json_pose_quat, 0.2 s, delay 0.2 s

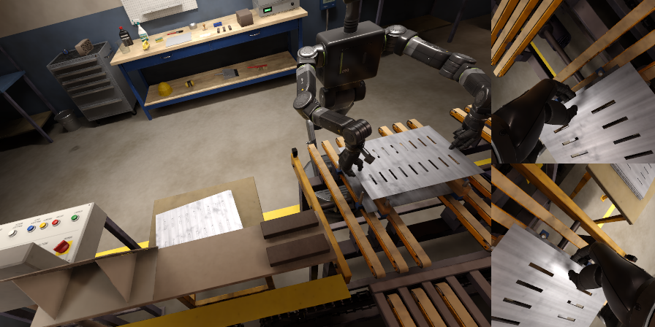R 604 -192 257, -9 64 -76, -6 -77 -64, 3, tips 15 47 121, 24 68 125, 6 64 127, -10 43 56, -22 42 51. L 600 184 261, -5 -65 -76, 8 -76 65, 1, tips 16 -50 120, 24 -68 125, 6 -65 127, -10 -43 56, -22 -42 51. Base. Camera 1235 -606 1065, -71 -3 -70, 14 97 -18
{"right": {"position": [0.604, -0.192, 0.257], "rotation": [0.341, -0.939, 0.012, 0.050], "gripper": 0.003, "thumb": [0.015, 0.047, 0.121], "index": [0.024, 0.068, 0.125], "middle": [0.006, 0.064, 0.127], "ring": [-0.010, 0.043, 0.056], "little": [-0.022, 0.042, 0.051]}, "left": {"position": [0.600, 0.184, 0.261], "rotation": [0.347, 0.937, 0.027, -0.038], "gripper": 0.001, "thumb": [0.016, -0.050, 0.120], "index": [0.024, -0.068, 0.125], "middle": [0.006, -0.065, 0.127], "ring": [-0.010, -0.043, 0.056], "little": [-0.022, -0.042, 0.051]}, "base": [0.000, 0.000, 0.000]}

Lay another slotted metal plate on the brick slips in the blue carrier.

{"right": {"position": [0.604, -0.188, 0.259], "rotation": [0.335, -0.940, 0.012, 0.060], "gripper": 0.000, "thumb": [0.017, 0.055, 0.118], "index": [0.022, 0.054, 0.122], "middle": [0.006, 0.047, 0.119], "ring": [-0.011, 0.043, 0.056]}, "left": {"position": [0.598, 0.182, 0.258], "rotation": [0.348, 0.936, 0.030, -0.049], "gripper": 0.000, "thumb": [0.018, -0.053, 0.120], "index": [0.022, -0.056, 0.122], "middle": [0.005, -0.045, 0.117], "ring": [-0.011, -0.043, 0.055]}}
